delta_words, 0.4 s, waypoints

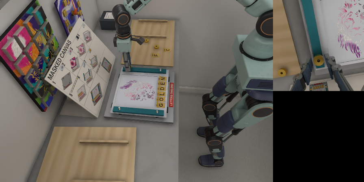R -88 720 744, 0 100 0, -7 0 -100, 36. Base. Camera 799, -5 78 62, 100 6 0

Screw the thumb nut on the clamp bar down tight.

R down 1 ccw 11 close 16 B500500500
